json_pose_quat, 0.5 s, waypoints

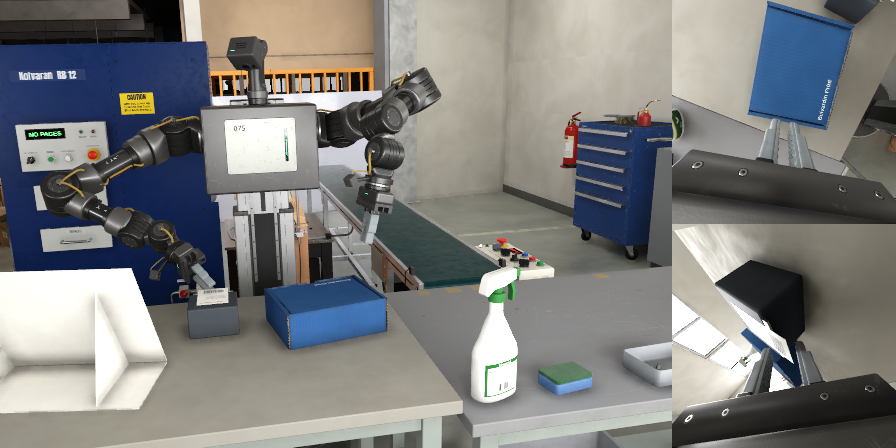R 483 -164 123, 61 59 -53, -64 -2 -77, 32. L 609 229 258, 5 -24 -97, -98 -21 0, 13. Base. Camera 1982 -53 626, -96 15 -23, 16 99 -3
{"right": {"position": [0.483, -0.164, 0.123], "rotation": [0.479, -0.710, 0.509, -0.084], "gripper": 0.032}, "left": {"position": [0.609, 0.229, 0.258], "rotation": [0.076, 0.771, -0.625, 0.097], "gripper": 0.013}, "base": [0.000, 0.000, 0.000]}

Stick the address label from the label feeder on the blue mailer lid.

{"right": {"position": [0.483, -0.164, 0.131], "rotation": [0.478, -0.708, 0.512, -0.084], "gripper": 0.000}, "left": {"position": [0.609, 0.228, 0.258]}}
